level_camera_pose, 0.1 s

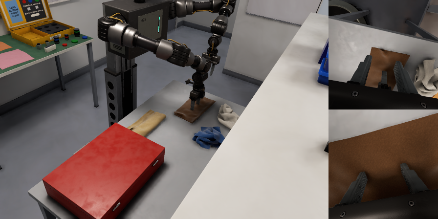R 258 923 1284, 0 100 0, 56 0 83, 67. L 336 781 1467, -8 99 -12, 83 0 -55, 45. Base. Camera 941, 4 60 80, 100 -7 0
R565731571500600500556500583067 L584695617492599488583500445045 B500500500

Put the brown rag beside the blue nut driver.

hold
